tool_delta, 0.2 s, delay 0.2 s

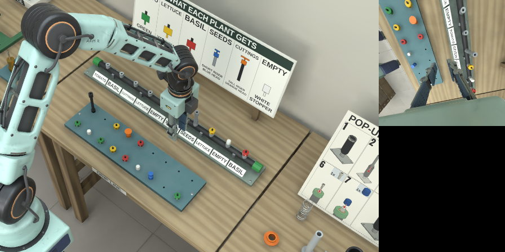R 32 1166 825, 1 100 0, 61 -1 79, 34. Base. Camera 1290, 5 81 58, 100 -6 0

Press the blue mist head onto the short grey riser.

R497405532501500500500 B500500500
